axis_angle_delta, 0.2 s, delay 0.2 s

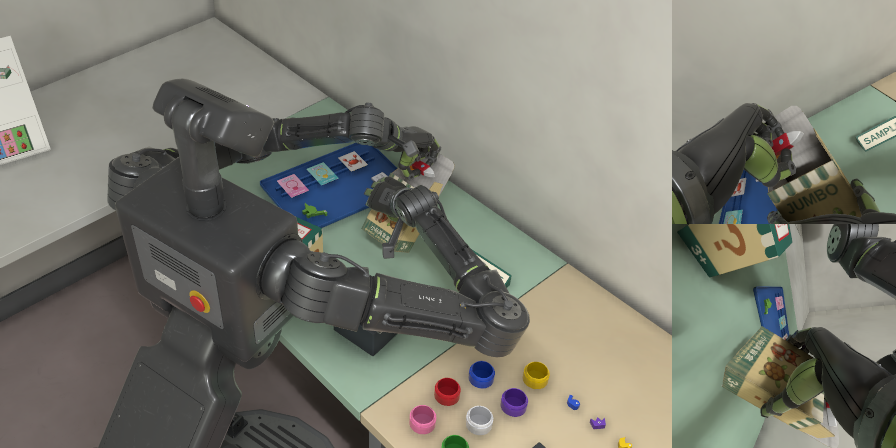R 458 -101 134, 61 6 -79, -4 100 5, 96, tips 16 -13 123, 21 105 124, 4 100 126, -13 99 122, -28 105 102. L 545 -111 196, 13 -14 -98, -97 18 -16, 9, tips 17 -30 107, 18 -62 108, 6 -45 63, -10 -43 56, -22 -41 51. Base. Camera -682 -845 1396, 57 45 -69, 61 -79 -2

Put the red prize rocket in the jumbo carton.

right position: 0.0 0.0 0.0; rotation: -0.80 0.34 -0.50 0.1; gripper: 8.5; thumb: -0.1 1.2 0.3; index: -0.1 -0.8 0.2; middle: 0.0 -0.6 0.0; ring: 0.0 -0.3 0.1; little: 0.0 0.0 0.0
left position: 0.0 0.0 0.0; gripper: 2.6; thumb: -0.2 1.2 0.0; index: -0.1 -1.5 -0.1; middle: 0.0 0.1 0.4; ring: 0.0 0.2 0.3; little: 0.0 0.1 0.3
base: 0.0 0.0 0.0
